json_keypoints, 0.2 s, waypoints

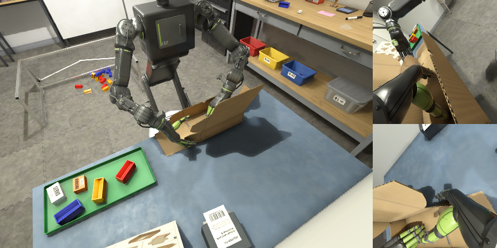R 560 -149 93, -5 95 -31, 71 -18 -68, 96, tips 15 -12 122, 21 106 124, 4 106 126, -12 107 122, -28 105 102. L 484 49 14, 23 -1 -97, -3 100 -2, 96, tips 14 13 123, 21 -105 124, 3 -105 125, -13 -107 121, -28 -104 103. Base. Camera 1061 -405 760, -61 29 -74, 47 88 -4
{"right": {"points": [566.5, -262.6, 130.3, 518.8, -138.2, 132.3, 601.3, -159.4, 53.6], "thumb": [15.2, -12.2, 122.5], "index": [20.8, 105.9, 123.8], "middle": [4.0, 106.2, 125.6], "ring": [-12.2, 106.7, 121.7], "little": [-27.8, 104.8, 102.0]}, "left": {"points": [457.5, 50.4, 130.5, 482.6, 107.0, 12.5, 486.3, -8.9, 14.7], "thumb": [13.9, 13.2, 122.5], "index": [20.6, -104.8, 124.5], "middle": [3.2, -105.2, 125.0], "ring": [-12.6, -106.8, 121.4], "little": [-27.5, -103.8, 102.5]}, "base": [0.0, 0.0, 0.000]}

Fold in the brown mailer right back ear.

{"right": {"points": [518.9, -247.9, 130.4, 473.6, -122.8, 130.6, 554.4, -146.5, 51.9], "index": [20.7, 105.8, 123.8], "middle": [3.3, 106.3, 125.5], "ring": [-12.2, 106.6, 121.8], "little": [-28.2, 104.3, 102.2]}, "left": {"points": [456.9, 49.6, 118.1, 480.3, 109.0, 1.2, 483.8, -6.9, 0.4], "thumb": [16.9, 12.2, 123.5], "index": [21.5, -106.4, 124.3], "middle": [5.2, -108.1, 126.1], "ring": [-12.0, -107.6, 121.6], "little": [-27.8, -104.4, 102.4]}, "base": [0.0, 0.4, 0.000]}
